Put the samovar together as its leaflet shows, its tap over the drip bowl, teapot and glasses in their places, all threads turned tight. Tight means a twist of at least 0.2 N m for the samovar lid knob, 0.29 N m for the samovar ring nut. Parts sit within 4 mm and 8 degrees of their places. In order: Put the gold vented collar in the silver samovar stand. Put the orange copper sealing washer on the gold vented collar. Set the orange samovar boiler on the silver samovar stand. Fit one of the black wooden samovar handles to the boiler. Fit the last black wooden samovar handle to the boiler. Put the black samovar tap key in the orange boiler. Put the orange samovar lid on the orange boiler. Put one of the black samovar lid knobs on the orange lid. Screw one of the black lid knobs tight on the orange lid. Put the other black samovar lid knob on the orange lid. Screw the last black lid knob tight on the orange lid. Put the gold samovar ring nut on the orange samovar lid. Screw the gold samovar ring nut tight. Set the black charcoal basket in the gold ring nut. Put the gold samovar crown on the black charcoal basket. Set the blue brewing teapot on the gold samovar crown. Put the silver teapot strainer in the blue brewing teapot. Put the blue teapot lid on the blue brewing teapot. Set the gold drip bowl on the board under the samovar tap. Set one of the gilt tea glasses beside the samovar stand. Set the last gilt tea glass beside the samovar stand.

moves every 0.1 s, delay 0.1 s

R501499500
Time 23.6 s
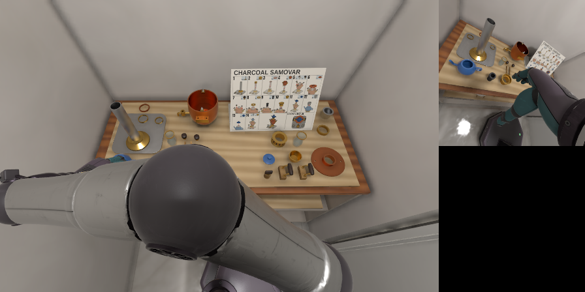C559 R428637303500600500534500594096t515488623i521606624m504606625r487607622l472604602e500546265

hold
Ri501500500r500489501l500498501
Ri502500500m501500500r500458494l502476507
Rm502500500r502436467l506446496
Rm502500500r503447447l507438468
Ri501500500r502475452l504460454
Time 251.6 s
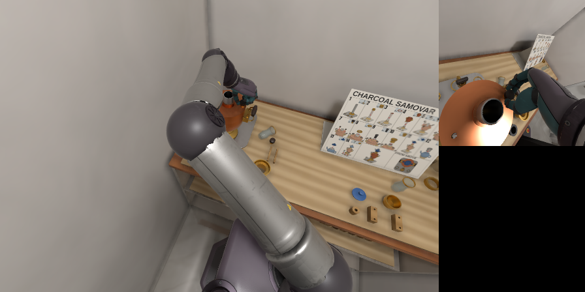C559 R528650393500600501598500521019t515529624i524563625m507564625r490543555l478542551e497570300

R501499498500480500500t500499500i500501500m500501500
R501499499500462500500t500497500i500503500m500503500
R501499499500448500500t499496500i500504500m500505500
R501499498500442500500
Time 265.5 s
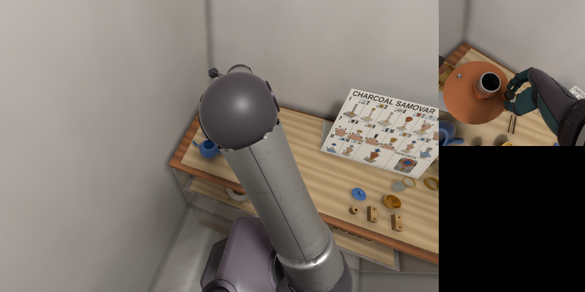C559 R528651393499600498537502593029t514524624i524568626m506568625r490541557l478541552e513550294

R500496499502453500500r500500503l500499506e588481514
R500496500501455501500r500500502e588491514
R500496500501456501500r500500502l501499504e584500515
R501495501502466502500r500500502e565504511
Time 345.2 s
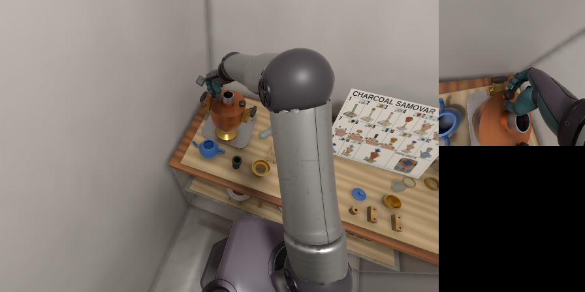C559 R500650403501600500452500588029t515525624i524569626m506569625r490540564l478539558e534551307

R500499499500499500500
Rr500501501
hold
Rt500505500i500495500m500496500
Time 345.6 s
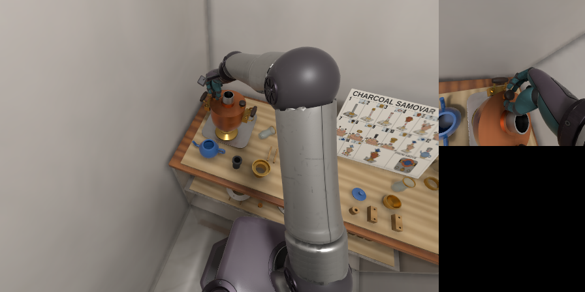C559 R500650403501600500450500587029t515525624i524569626m506569625r490540565l478540559e536551308

hold
R501499498500501500500i500494500m500496500
Rt500499500i500494500m500496500
Rt500501499i500498499m500501500
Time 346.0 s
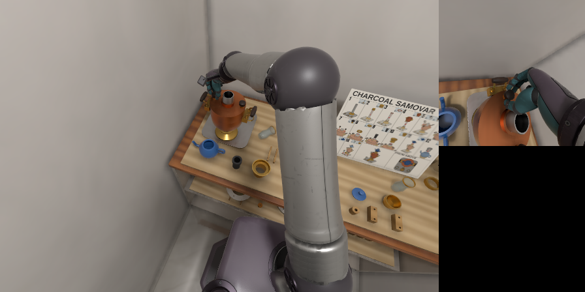C559 R500650403501600500450500587022t515527625i524565626m506566625r490541566l478540559e536551308

R501500499500501500500t501509498i499496498m500497499r500500499
R501500498500509500500t502518495i498493497m500494497r500500497l501500498
R501501498500525500500t502523493i498489497m499490496
R501501498500539500500t502521493r500500497l501500497
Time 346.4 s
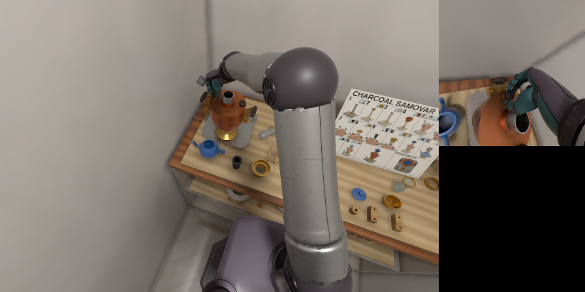C559 R500650403501600500453500588020t515529624i524564625m507565625r490541565l479540559e534551308

R501500498500549500500r500500497
R501500499501554500500t503519494i498488496l500500498
R501499499501558499500r500500497l500500498
R501498499501563499500e417571479
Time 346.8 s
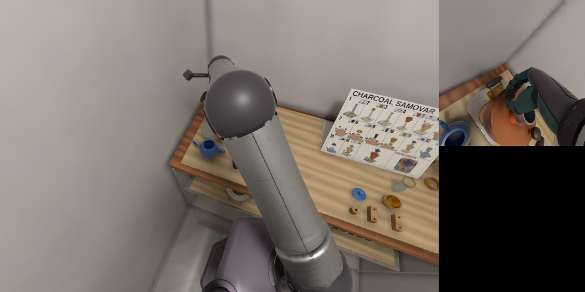C559 R500650403499600499501501600019t515530624i524564626m506564624r490540561l479540556e510556299

R500498498501563498500r500500497l500501498
R499499498501546498500
R499499498501525498500r500501497l500501498
hold
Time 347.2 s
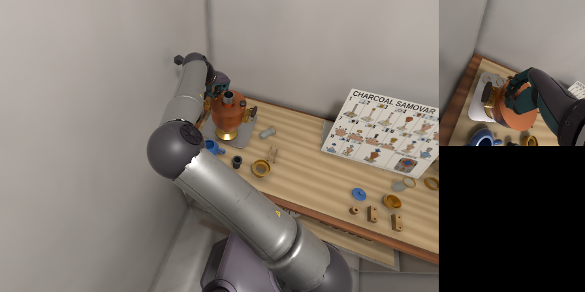C559 R500650403499600500563500578019t515530624i524564625m506564624r490540559l479540553e488577293

hold
R501499498r499501499l500501499
Rm500492497
Rt501509498i499495499m500496499r500501500
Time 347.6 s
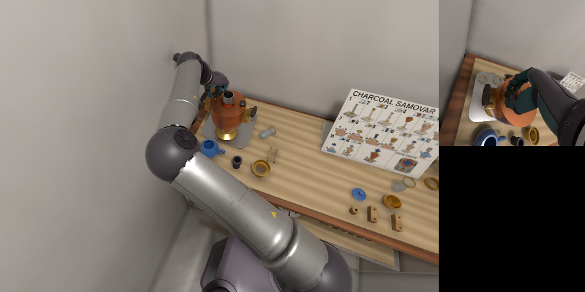C559 R500650403500600500569500573019t515530624i524564625m506564625r490542556l478542551e487579294

R501498498t500499500i500501500m500501500r501499500l500499501
R501498498500485500500t500498500i500502500m500502500
R501499499500462500500t500496500i500504500m500504500
R502499499499445501500
R502500498500440501500i500502500
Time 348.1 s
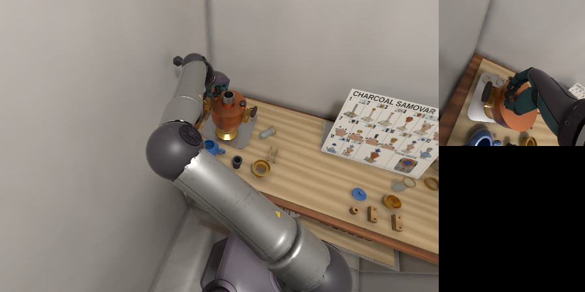C559 R500650403500600499550500587025t515527624i525567626m506567625r491541557l478541552e489575293

R501499498501441501500i500501500m501500500r500499502l501500502
R499498499501444500500i499501500r499501505l500500502
R498496499502445500500r499499505l501499505
R499494500502451501500
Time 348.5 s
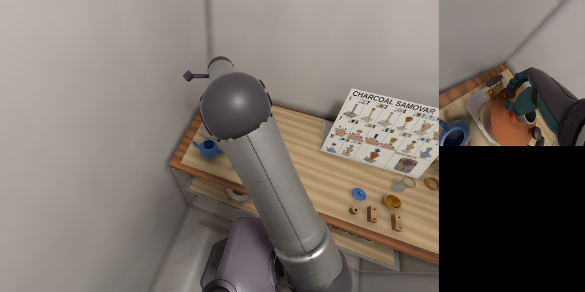C559 R500651403501600498485502599028t515526624i524569626m506568625r490541560l478541554e512555300

R500493500502467502500m500501500r500499503l501499503
R500493500
Rr500500502l500500501
R499498499500498501500t500499500r500500502l500500502
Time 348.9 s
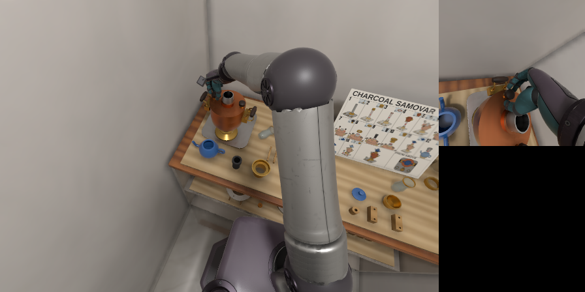C559 R500650403501600500451500587028t515525624i524569626m507569625r490540563l479539558e534551308

hold
hold
Rt500502500i500496499m500498500r500501501
R501499499500501500500t500504500i500494499m500495500
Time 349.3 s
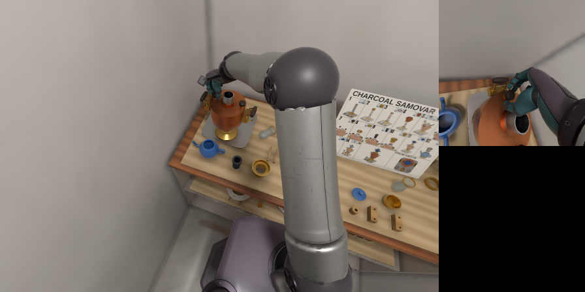C559 R500650403500600500450500586029t515525624i524569626m507569625r490540565l479539560e536551308

Ri500494500
Rt500504500m500495500
R501499498501501500500t501500500i500501500m500499500
R501499498500504500500t501508498i499497499m500497499r500500499l500500499
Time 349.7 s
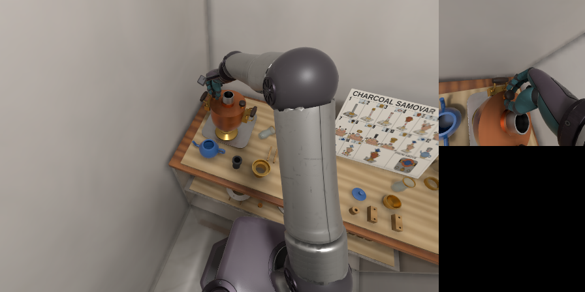C559 R500650404500600500451500587022t515527624i524564626m507565626r490540566l479539560e535551308

R501500498500518500500t502516495i499493497m499493497r500500497l500500497
R501501498500534500500t502521494i499490497m499490496l501500497
R500500498500546500500t502519494r500500497
R501499498500552499500t502519494i498489497m500490496r500500497l501501498
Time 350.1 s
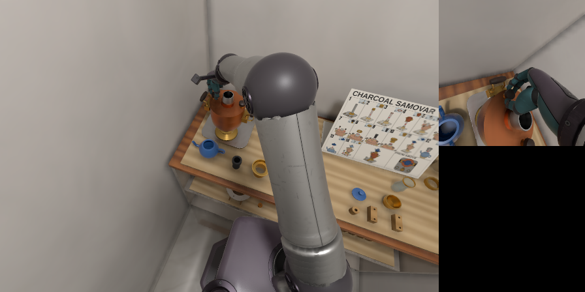C559 R500650403500600499472501596019t515530624i524564625m506564625r490540563l479539557e527551305

R501499499501555499500l500500498e403549468
R500498499501560499500r500500497l500500498
R500498498501565499500r500500497l500500498
R500498498501554498500
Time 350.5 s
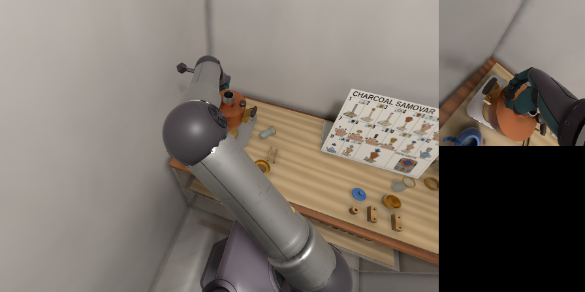C559 R500650404499600499536501593019t515530624i524564625m506564625r490540560l479540555e498564295

R500498497501534498500r500501497l500501498
hold
Rt502516495i498491497m500492497l500501498
Rt502512497i498492498m500493498r499501499
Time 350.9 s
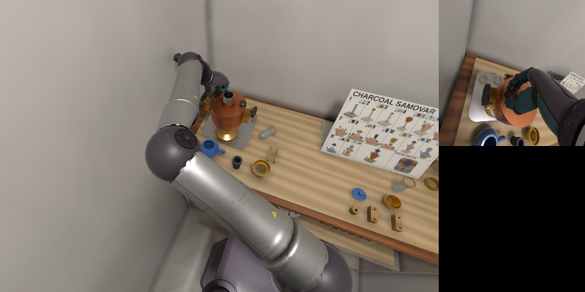C559 R500650403500600500569500573019t515530624i524564625m506564625r490541557l479541552e487579294

Rl500501499
Rr500501499
R501499499r500502499
Rm500494497r500501499
Rt501506499i500497499m500497499
Rt500499500i500501500m500501500r500499501
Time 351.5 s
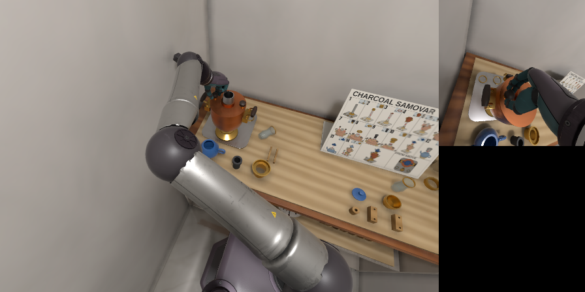C559 R500650403500600500569500573020t515529624i524564625m507564625r490543556l478542551e487579294

R501499499500485500500t500498500i500503500m500503500
R501499499500462500500t500496500i500504500m500504500
R502499499500445500500i500503500
R502499498500440500500
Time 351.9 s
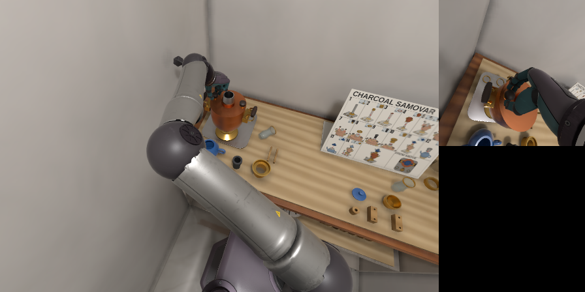C559 R500650403500600499550501587026t515526624i524567625m507567625r490542557l478542551e489575293

R501499498501441500500t500500499i500501500m500501500r500499502l500499502
R499498499501443501500t500501500r500497503l501498503
R499497499501445501500t500501500r500499506l501498506
R499494500502451501500t500500501r500500504l500500504
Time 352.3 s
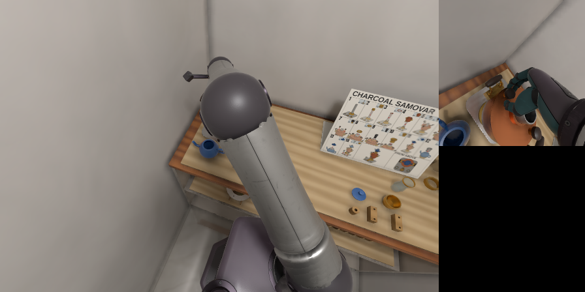C559 R500652403501600498485502599028t515525624i524569625m507569626r490540559l478540553e512555300

R499493500502467502500r500500503l500500503
Rr500500502l500500502
Rr500500502
R500498499r500500502
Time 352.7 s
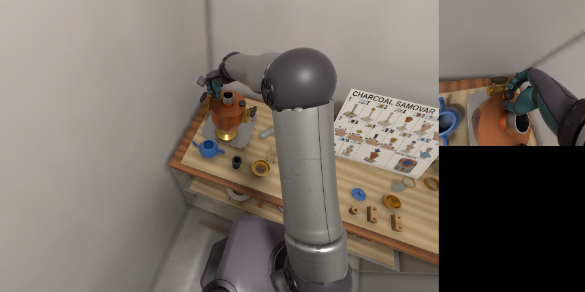C559 R500650403501600500451500587029t515525625i524569625m507569626r490540563l478540558e534552308

Rr500500502l500500501
Rt500504500i500497500m500497500r500500502l501499501
Rt500506500i500495500m500494500
Rt500506500i500495500
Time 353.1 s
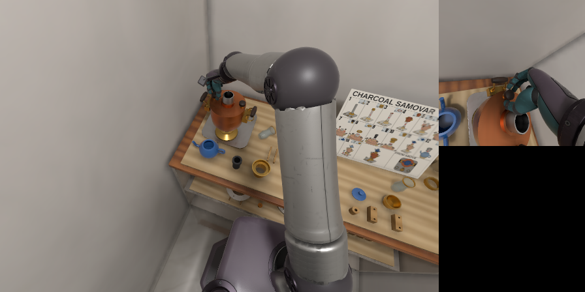C559 R500650403500600500450500587026t515526625i524567625m507567626r490540566l479539559e536552308

Rt500501500i500494500m500494500
R500499499500501500500t500504499i500498500m500498499
Rt501513496i499495498m499495497r500500498l500500499
R501499498500502500500t502522493i498493497m499492496r500500497l500500497
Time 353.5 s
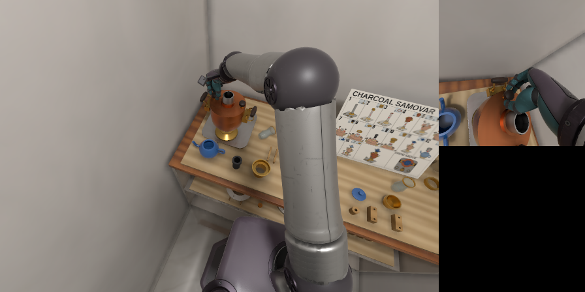C559 R500650404500600500451500587021t515527625i524564626m507563626r490540566l479539559e536552308

R501500498500513500500t503525492i498490497m499490496
R501500498500529500500t503523492i498490497r500500497e444504480
R500500498500543499500r500500497l501501497
R500500498501550499500i498489496
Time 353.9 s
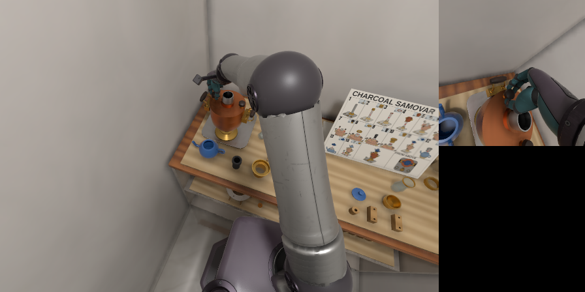C559 R500651403500600499468501595019t515530624i524565625m506563625r490540562l479539556e529551306

R500499498501553499500t502521493r500500497
R500499498501554499500r500500497l500500498
R500498498501555499500
R500498498501556499500
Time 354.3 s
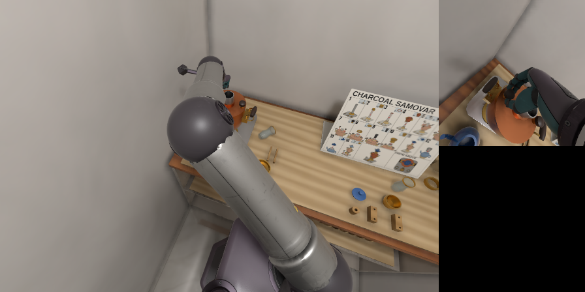C559 R500650403499600499528501596019t514530624i524565625m506563625r490540559l479540553e500562295

R500498498501545499500r500501498l500501499
R500499498501528498500
hold
Rm500490496r499501499l500501499
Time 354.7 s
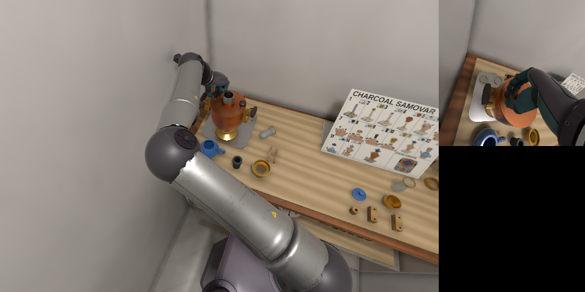C559 R500650403500600500568500573019t514530624i524565625m506563625r491541557l479541552e487579293

hold
hold
Rt502515496i499492498m500493497r500501500
R501498498500496501500t501504499i500498499m500498499r501500500
R501498499500482501500t500499500i500501500m500501500
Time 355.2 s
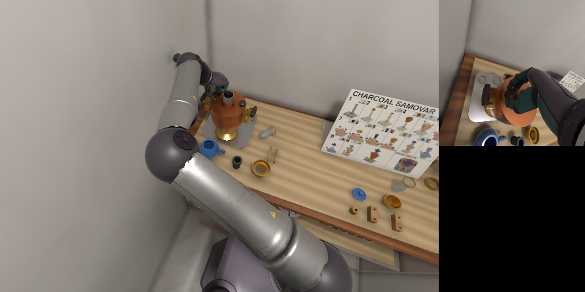C559 R500650403501600500569499572019t514530624i524565625m506564625r490542556l478541551e486580294

R501498499500465501500t500497500i500503500m500503500r500499500
R501499499500452500500t499496500i500504500m500504500
R501500499500447500500
R501500499500446500500t500498500i499500500m500502500r500500501l500499501
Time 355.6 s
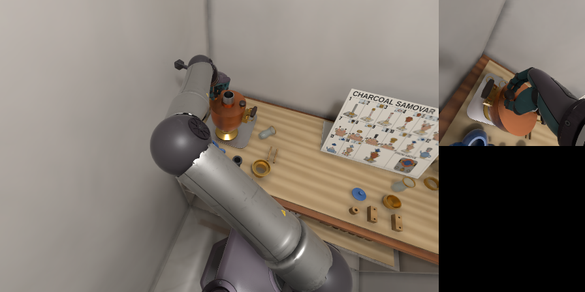C559 R500651403500600499536501593026t514526624i524568625m506567625r490541557l478541551e492570293

R500499499501446500500i500499500m500501500r500499502l500500503
R500497499501446501500i500499500r500500505l500499503
R499495499501448501500r500500504l501498504e592481533
R499493500502461501500r500500503l501498505
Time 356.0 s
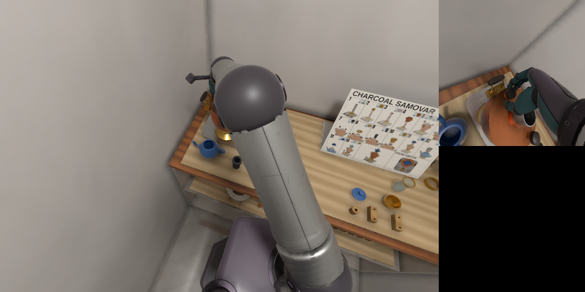C559 R500652403501600498475502597028t514525624i524568625m506568625r490540560l478541554e517554302

R499493500502477502500t501500500r500500502
Rr500500502l500500503
Rr500500502
Rr500500502l500500501
